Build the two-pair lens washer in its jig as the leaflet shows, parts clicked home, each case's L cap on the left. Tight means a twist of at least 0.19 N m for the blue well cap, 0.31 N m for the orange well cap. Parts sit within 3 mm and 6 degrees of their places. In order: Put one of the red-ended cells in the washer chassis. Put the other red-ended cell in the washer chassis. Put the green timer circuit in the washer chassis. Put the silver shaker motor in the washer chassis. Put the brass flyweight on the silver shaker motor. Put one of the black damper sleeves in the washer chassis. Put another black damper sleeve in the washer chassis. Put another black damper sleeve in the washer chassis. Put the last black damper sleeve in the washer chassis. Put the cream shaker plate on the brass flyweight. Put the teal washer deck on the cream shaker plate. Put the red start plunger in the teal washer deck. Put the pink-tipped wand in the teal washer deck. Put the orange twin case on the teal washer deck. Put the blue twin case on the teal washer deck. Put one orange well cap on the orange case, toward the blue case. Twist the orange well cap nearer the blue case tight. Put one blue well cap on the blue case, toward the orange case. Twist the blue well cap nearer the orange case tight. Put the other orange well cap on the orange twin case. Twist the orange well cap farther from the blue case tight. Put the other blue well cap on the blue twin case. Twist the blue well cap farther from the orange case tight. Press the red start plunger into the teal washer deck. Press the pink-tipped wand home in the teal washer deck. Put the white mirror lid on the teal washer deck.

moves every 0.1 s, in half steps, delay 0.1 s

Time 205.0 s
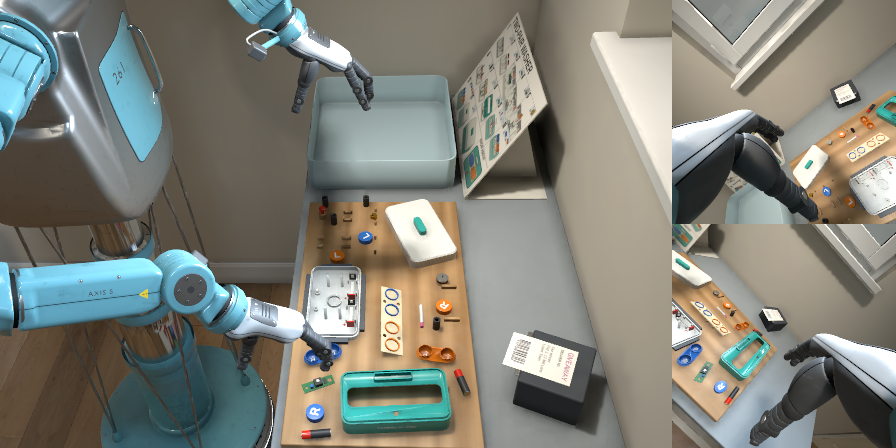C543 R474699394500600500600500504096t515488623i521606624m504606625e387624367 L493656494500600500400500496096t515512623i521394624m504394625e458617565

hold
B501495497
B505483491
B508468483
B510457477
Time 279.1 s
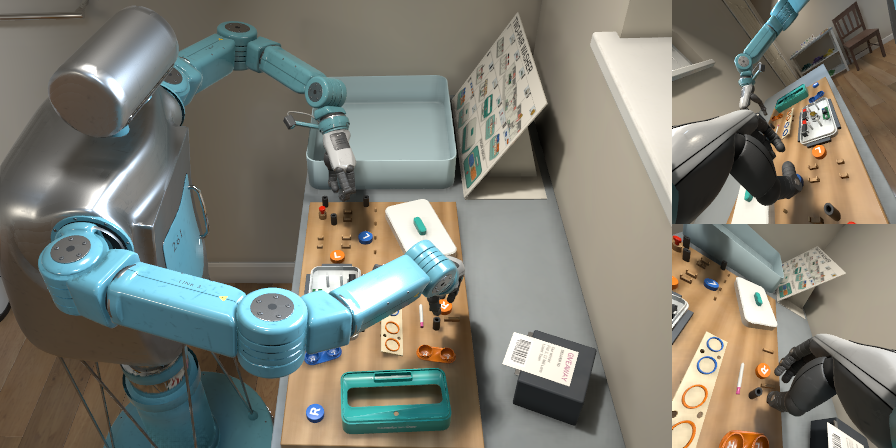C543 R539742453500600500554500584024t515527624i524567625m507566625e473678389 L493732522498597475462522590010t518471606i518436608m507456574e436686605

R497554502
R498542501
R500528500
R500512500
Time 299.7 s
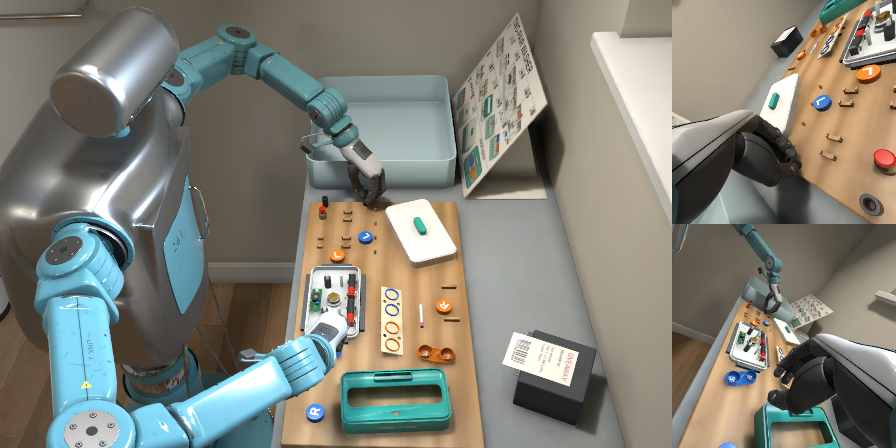C543 R488732421502597525546477586019t515530624i524564625m506564626e426672344 L507752545500600500416500555004t515465624i524445625m507446625e434689605

hold
hold
L500480500
L499458496
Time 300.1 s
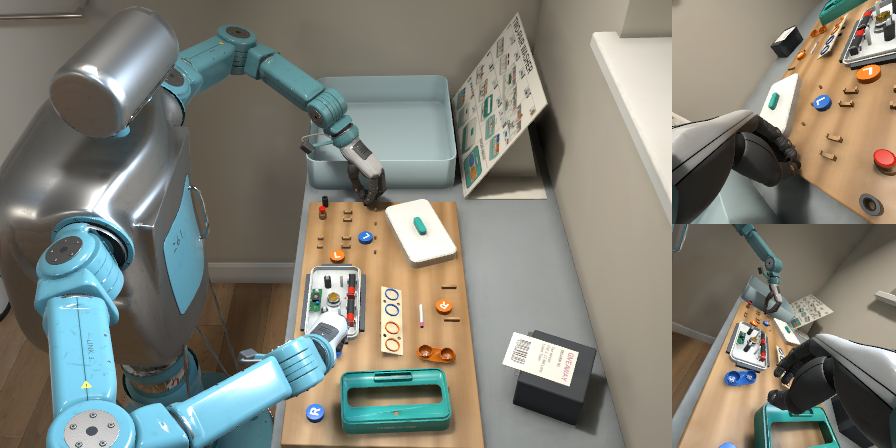C543 R488732421502597525546477586019t515530624i524564625m506564626e426672344 L507752545500600500416500555004t515465624i524445626m506447625e434688605

L496442483500508500500
L491438461500520500500e515482497
L485458431500536500500
L479484403500550500500
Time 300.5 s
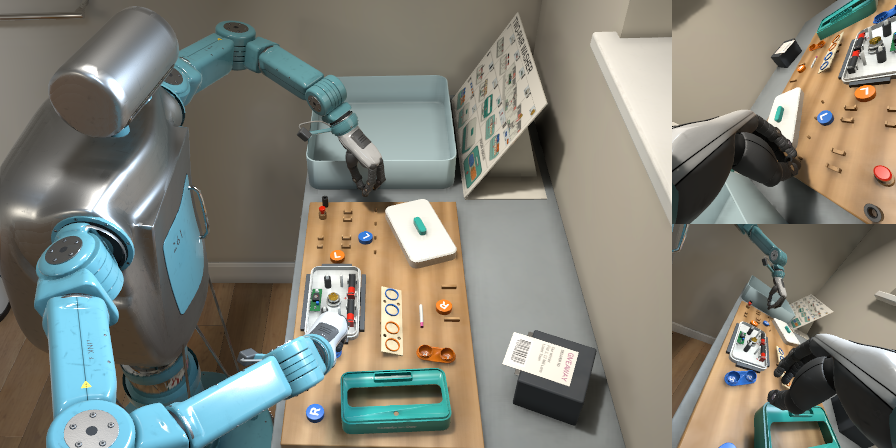C543 R488732421502597525546477586019t515530624i524564625m506564626e426671344 L506739539501600500422501563004t515465624i524445626m506447624e437686604

L476500391500556500500
L477500390500556500500
L476500391500556500500
L474498390498556501500
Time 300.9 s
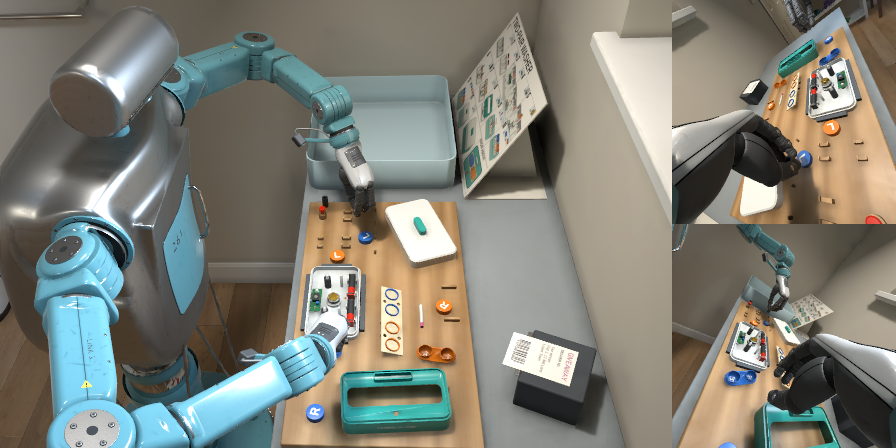C543 R488732421502597525546477586019t515530624i524564625m506564626e426671344 L501739516501600500454500589004t515465624i524445626m506447624e451692595

L474500390498554501500e573518430
L476500391500554500500
L479500401500550500500
L481500414500544500500t503486495i498510496
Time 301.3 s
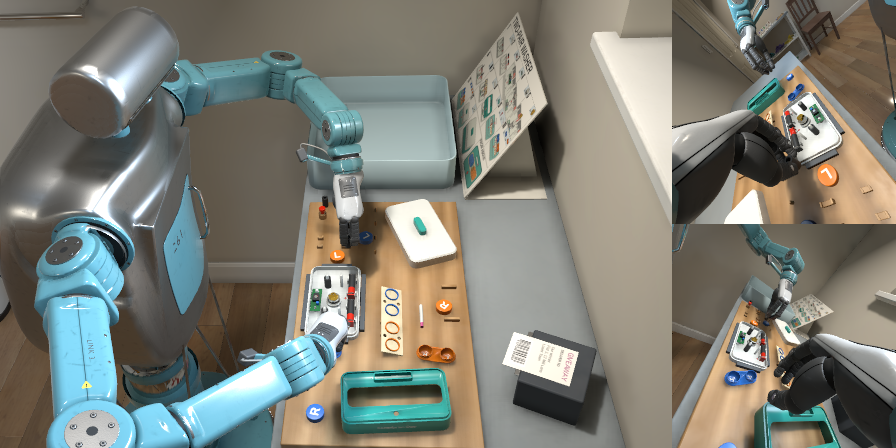C543 R488732421502597525546477586019t515530624i524564625m506564626e426672344 L496739493500600500493500600004t515465624i524445626m506447624e466696578

L486506440500530500500t503484494i497511496
L493512464498518501500t503483494m500506497
L496512483t502488496i497510496m500504498
L498506497499502498500
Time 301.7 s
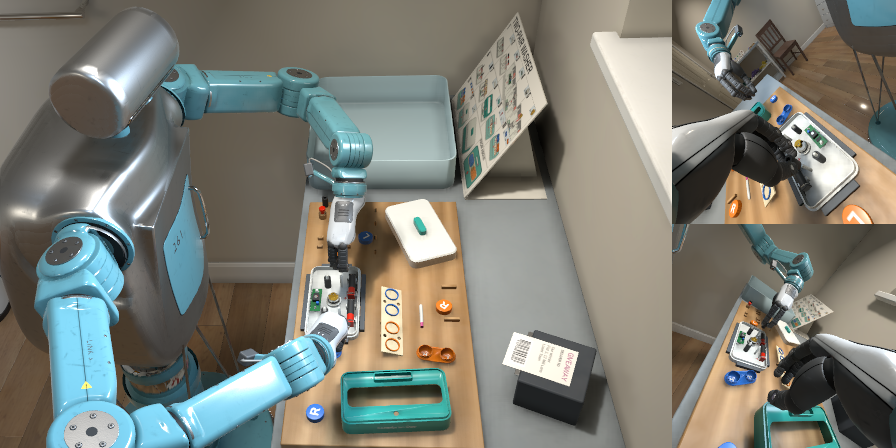C543 R488732421502597525546477586019t515530624i524564625m506564626e426672344 L493740481500600500513500599003t515464624i524445626m506447625e471698569

L500500500
L501498502500500500500t503488496
hold
L500500500
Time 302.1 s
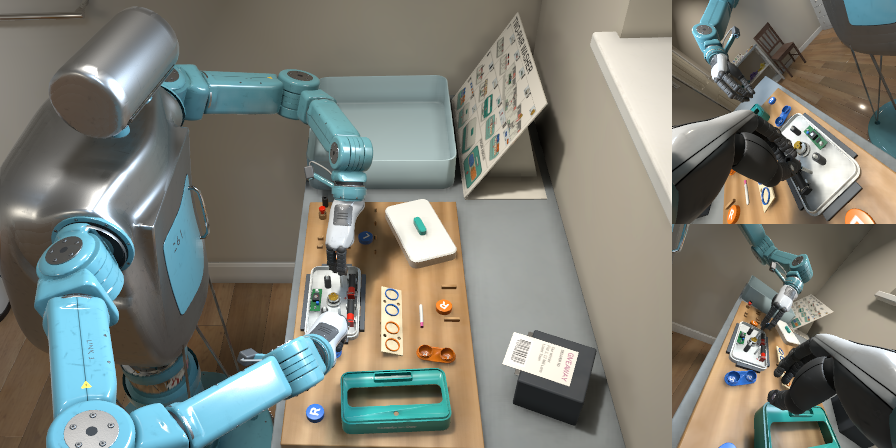C543 R488732421502597525546477586019t515530624i524564625m506564626e426672344 L493741481500600500514500599003t515464624i524445626m506447625e471698569

hold
hold
L502506503494500506500
L504512507491500511500
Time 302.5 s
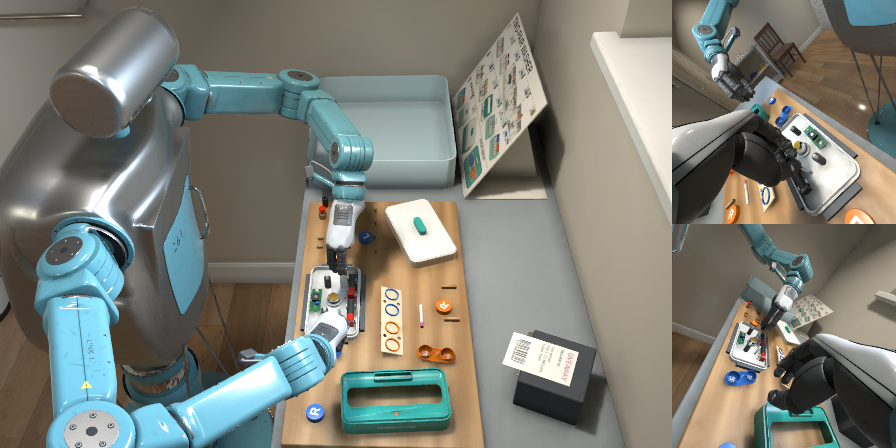C543 R488732421502597525546477586019t515530624i524564625m506564626e426672344 L493741481499600498514502599003t515464624i524445626m506447624e470699570

L504516507494500509500
L501520502498500504500
L499526498
L500534500
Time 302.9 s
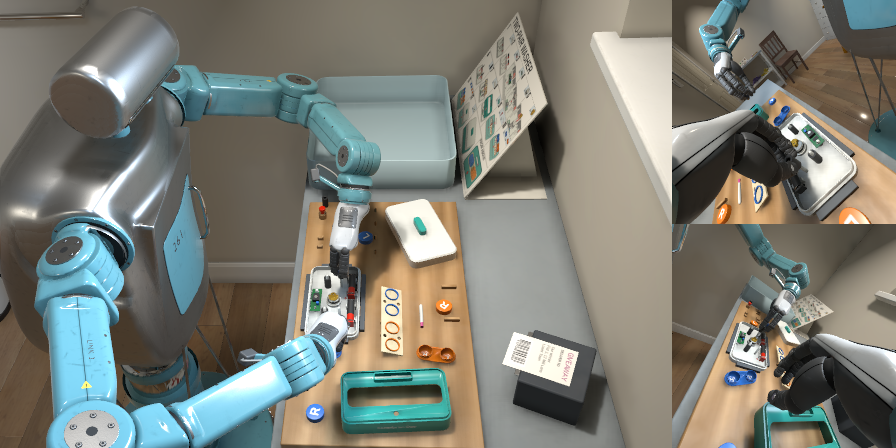C543 R488732421502597525546477586019t515530624i524564625m506564626e426672344 L493746481494600495514505599003t515464624i524445626m506447624e469702570

L500534500
L500528500
L498516501m500503499
hold
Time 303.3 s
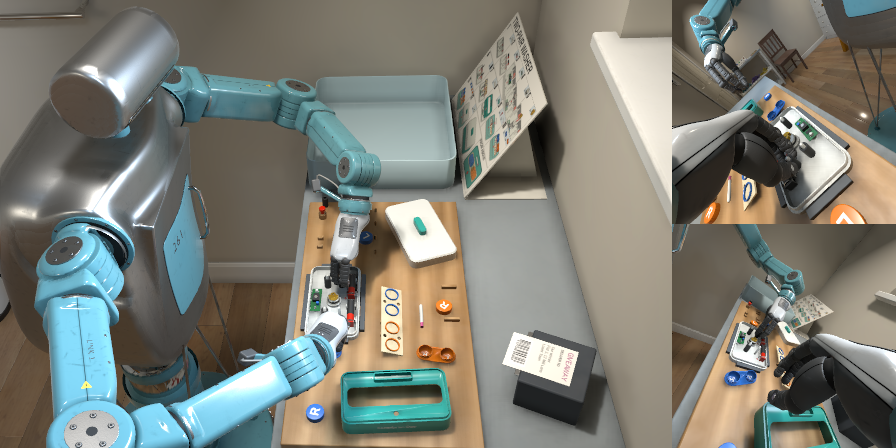C543 R488732421502597525546477586019t515530624i524564625m506564626e426672344 L493751481494600495514505599003t515464624i524445626m506447625e468705570

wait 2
Lt502494498i498505498m500502499
Lt499500500i500501500m500500499
Lt500501500i500499500m500499500
L502502499t500501500i500499500m500498500
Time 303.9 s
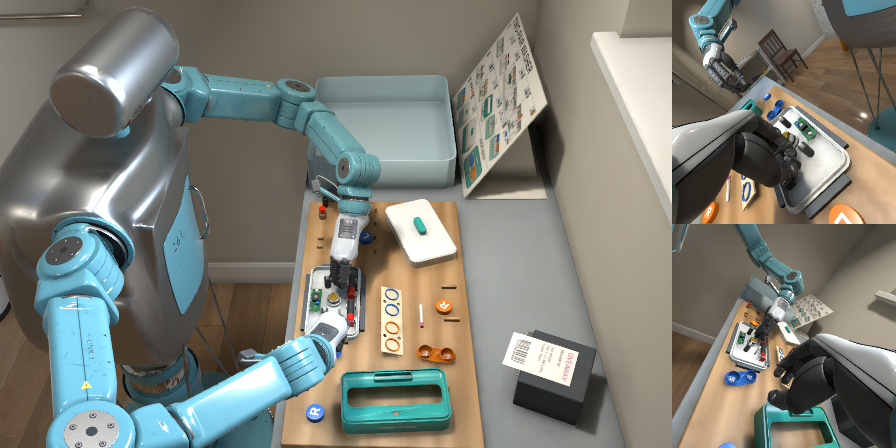C543 R488732421502597525546477586019t515530624i524564625m506564626e426672344 L493751482494600495514505599005t514466624i524444626m506446625e468705570

Lt500502500i500498500m500498501
Lt500503500i500497500m500497500
L500500500t501506500i500492499m500491500
Lt501504500m500489500
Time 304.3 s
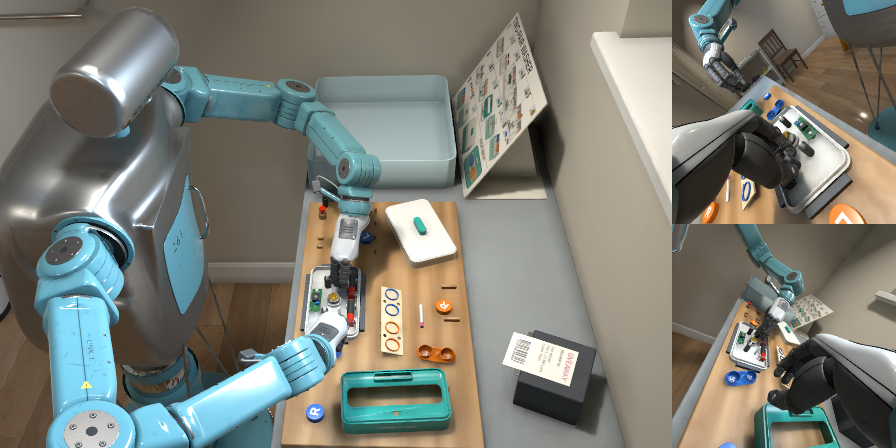C543 R488732421502597525546477586019t515530624i524564625m506564626e426672344 L493751482494600495514505599010t514468624i524442626m506444625e468705569

Lt501501500i499496500m501492501
Lm501498500
L500496500500498500500m500501500
L500472500
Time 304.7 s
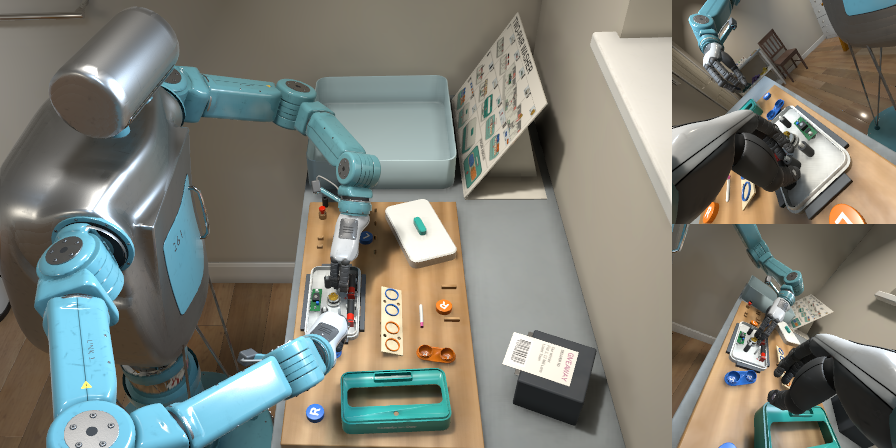C543 R488732421502597525546477586019t515530624i524564625m506564626e426672344 L493751482494600495514505599020t515470624i524436626m507435625e468704570

L499450510500496500500t500502500i500498500m500499500e506470516
L493452548502482499500
L490468589504468499500
L486480613504458499500i500499500
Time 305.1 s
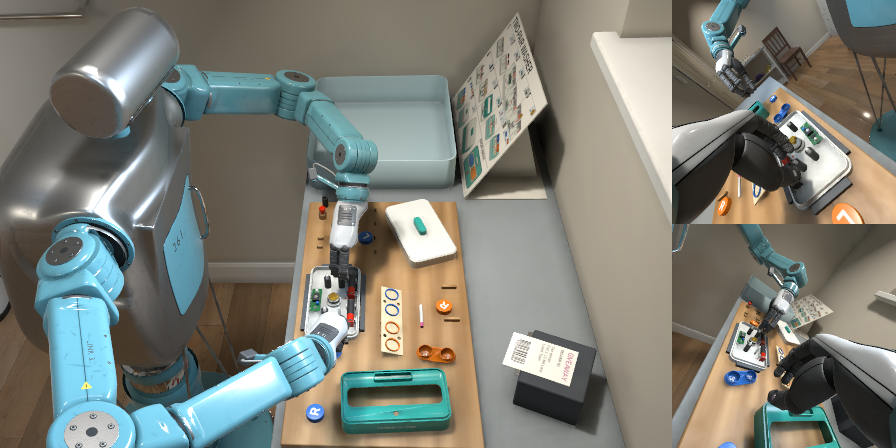C543 R488732421502597525546477586019t515530624i524564625m506564626e426672344 L493743488496600496504504600022t515472624i524435626m506434625e464698580

L483488619504454499500
L483492619504454499500
L485492618504454499500
L485492621503454498500
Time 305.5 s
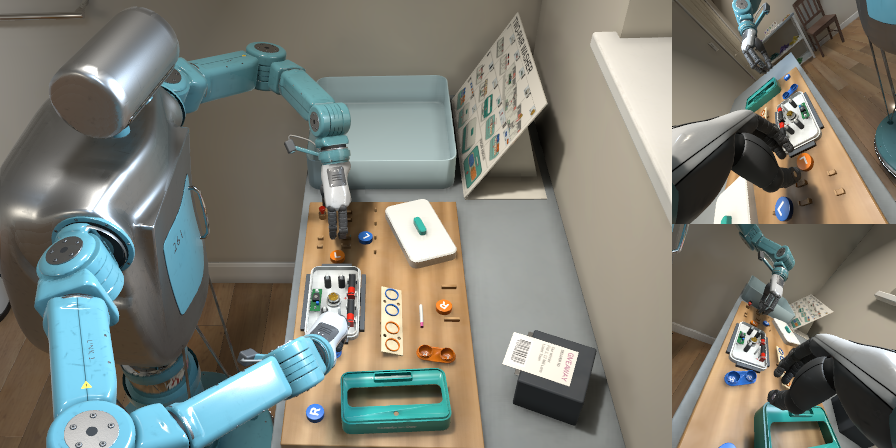C543 R488732421502597525546477586019t515530624i524564625m506564626e426672344 L489740514497600498470502595023t515472624i524434626m506434625e443691600

L485492618503456498500
L486494608503460498500
L488494594502464499500
L492494570503472501500
